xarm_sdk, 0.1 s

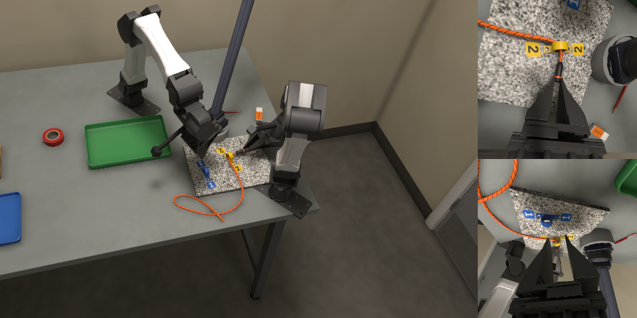R 154 60 940, -35 21 -91, -26 -96 -13, 28. L 7 136 886, 34 -37 -86, -50 -85 17, 11. Camera 819 570 1976, -55 -31 -78, -58 81 9
right.set_servo_cartesian([154.2, 59.7, 939.5, -172.2, 22.9, -12.1])
right.set_gripper_position(315)
left.set_servo_cartesian([6.6, 136.2, 886.2, 168.9, -28.4, -24.8])
left.set_gripper_position(120)

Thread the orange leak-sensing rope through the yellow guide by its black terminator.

right.set_servo_cartesian([160.3, 55.2, 945.1, -173.0, 22.2, -13.0])
left.set_servo_cartesian([-3.8, 139.8, 887.2, 171.5, -29.0, -28.8])
left.set_gripper_position(77)
